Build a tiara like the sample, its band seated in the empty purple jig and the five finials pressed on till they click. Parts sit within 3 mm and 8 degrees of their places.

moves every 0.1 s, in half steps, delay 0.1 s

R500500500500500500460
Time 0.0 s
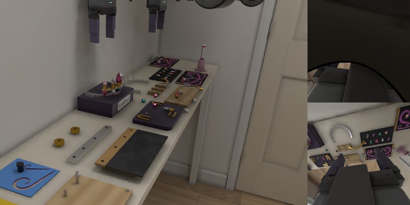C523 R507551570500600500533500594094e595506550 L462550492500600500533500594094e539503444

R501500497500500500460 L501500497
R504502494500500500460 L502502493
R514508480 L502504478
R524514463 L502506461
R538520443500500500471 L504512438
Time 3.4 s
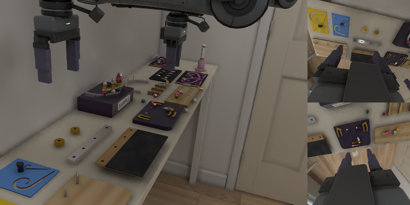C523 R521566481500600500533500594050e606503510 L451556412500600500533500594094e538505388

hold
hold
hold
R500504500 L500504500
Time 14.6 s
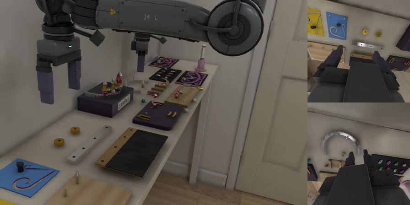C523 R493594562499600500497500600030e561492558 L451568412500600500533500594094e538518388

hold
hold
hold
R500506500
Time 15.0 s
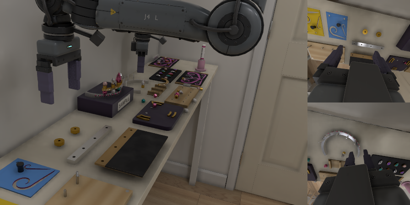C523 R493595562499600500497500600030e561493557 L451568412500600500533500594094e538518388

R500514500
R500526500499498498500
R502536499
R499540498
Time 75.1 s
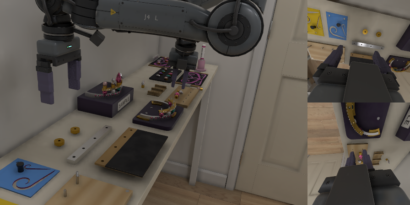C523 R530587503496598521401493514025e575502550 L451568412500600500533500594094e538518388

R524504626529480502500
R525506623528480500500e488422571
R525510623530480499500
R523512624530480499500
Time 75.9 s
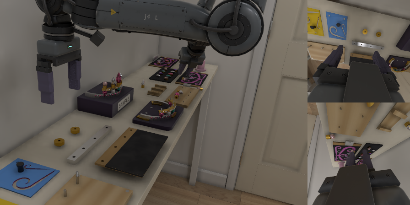C523 R540591558483580558402494479025e569474574 L451568412500600500533500594094e538518388

R517522573518490497500
R511518547512494498500
R506512521
R502508506502500499500
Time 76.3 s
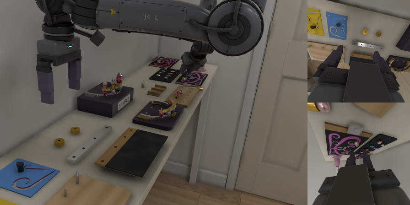C523 R544596575479571567404500471025e563473573 L451568412500600500533500594094e538518388

hold
hold
R502500499
hold
hold
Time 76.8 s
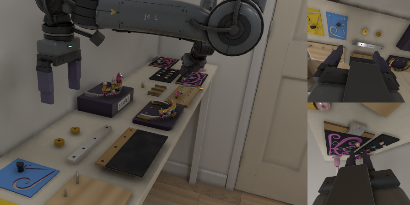C523 R544597576479571568404500471025e562474573 L451568412500600500533500594094e538518388

hold
R500502500500498500500
R499506498
R499516498500496500500
R499524498
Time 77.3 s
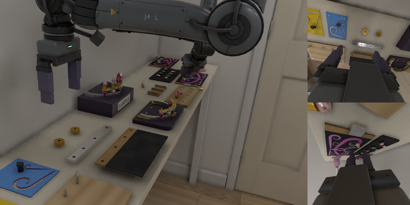C523 R544598576479571567405500470025e562475572 L451568412500600500533500594094e538518388

R499526498500498500500
R499524498
R499516498
R500506500e506506498
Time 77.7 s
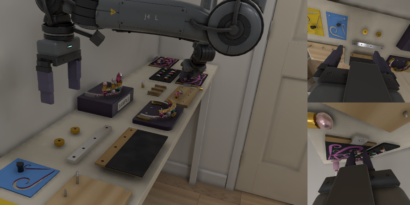C523 R544603576478571567405500468025e560479569 L451568412500600500533500594094e538518388

Re507502502
R501500502
hold
R500500500500500500475
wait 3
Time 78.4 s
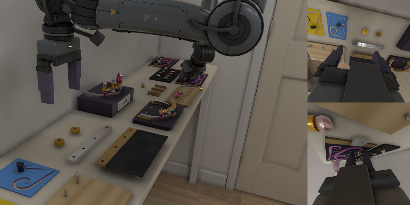C523 R544604576478571567405500468025e561480569 L451568412500600500533500594094e538518388

hold
hold
hold
hold
R500496500
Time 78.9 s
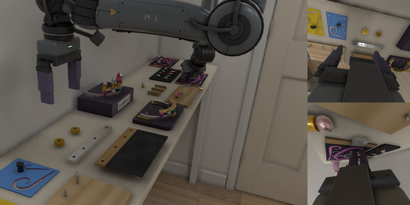C523 R544604576478571567405500468012e561480569 L451568412500600500533500594094e538518388

R500490500
R500476500
R499462496498500501500
R494450485494502507500
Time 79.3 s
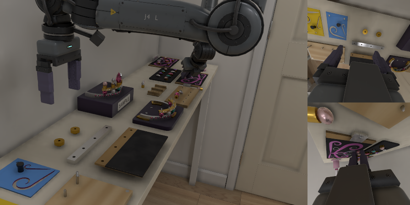C523 R544600575478571567405500468012e561477570 L451568412500600500533500594094e538518388

R490444467490506512500
R484448440480514520500
R478458412468520527500e513472518
R472466391461524532500e524488512
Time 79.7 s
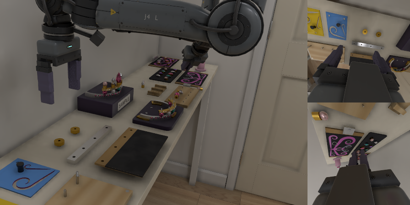C523 R541588565474576560404485477012e563468576 L451568412500600500533500594094e538518388

R470472381457528533500e531508503
R469478377453530535500e537524497
R468482375451530534500e541540489
R467484373450532532500e544548481
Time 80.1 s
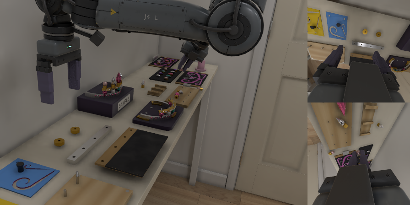C523 R535582539465585539409459507012e570469577 L451568412500600500533500594094e538518388

R465486374449532528500e529550474
R465492372448532526500e508548471
R465496374446532522500e496548467
R468498371443534519500e493548464
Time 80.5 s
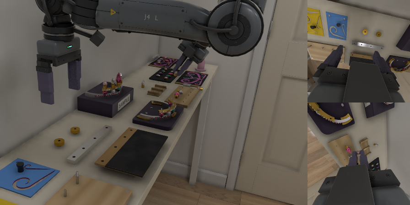C523 R527580512454587516425452546012e576480572 L451568412500600500533500594094e538518388

R469504373442532517500e493550460
R470510375443530513500e495552453
R469516377444530510500e495554446
R472524387447528507500e496552444
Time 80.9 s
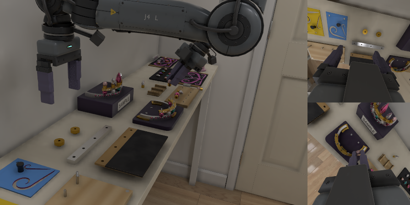C523 R520581484444583491446472580012e575491563 L451568412500600500533500594094e538518388

R477530400453522505500e498546443
R484532429465514505500e499536453
R490532457479510501500
R495522481489504500500
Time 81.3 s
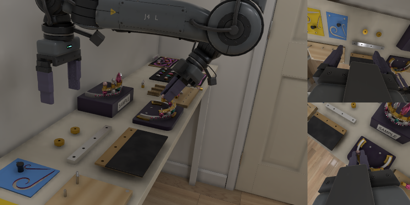C523 R515587465439575475460497592012e574501551 L451568412500600500533500594094e538518388

R500512494
R501508502
hold
R500500500
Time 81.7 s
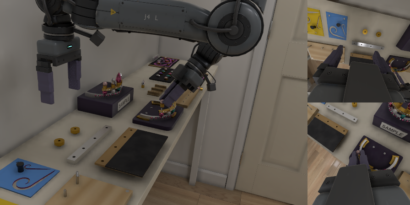C523 R515590463439574474461500592012e574503549 L451568412500600500533500594094e538518388

hold
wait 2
R501504502
R501506502
R500508500497500499500
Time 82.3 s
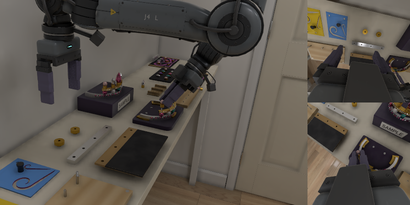C523 R515590463439574474461500592012e574503549 L451568412500600500533500594094e538518388

R500508500
R500508500
R500506500
R500506500
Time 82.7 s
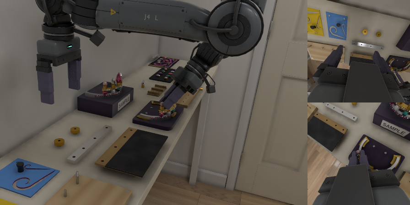C523 R515592463439574473461501592012e574503548 L451568412500600500533500594094e538518388

hold
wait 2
R500500500500500500510
R500500500500500500507
hold
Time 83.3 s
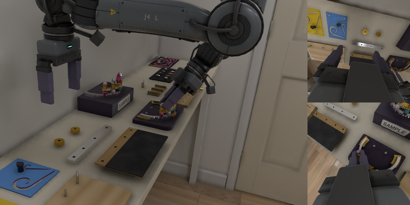C523 R515593463439574473461501592012e574504548 L451568412500600500533500594094e538518388

hold
hold
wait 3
R500494500
R500486500
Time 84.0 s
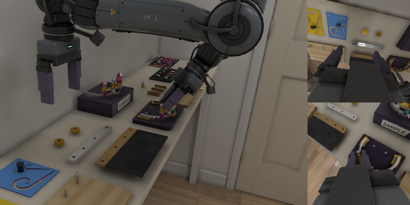C523 R515593463439574473461501592019e574504548 L451568412500600500533500594094e538518388

R497472510499502498500
R495460521500506494507
R490458547499510485500e499464548
R484464570497514480500e499450560
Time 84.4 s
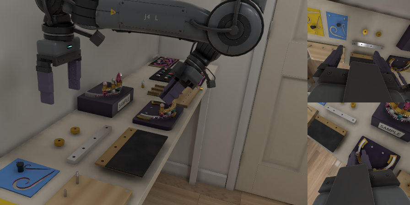C523 R515587465440576474463502593019e575501552 L451568412500600500533500594094e538518388

R475474593496518474500
R477488603497522469500
R475496610499524468500
R476502612499524468500e489460534
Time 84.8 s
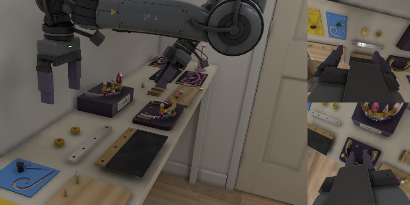C523 R510581484452585480477510597026e576490564 L451568412500600500533500594094e538518388

R475508614501526468500e479466525
R477512614503528469500e475476514
R478516611504528471500e470484505
R477522609504526471500
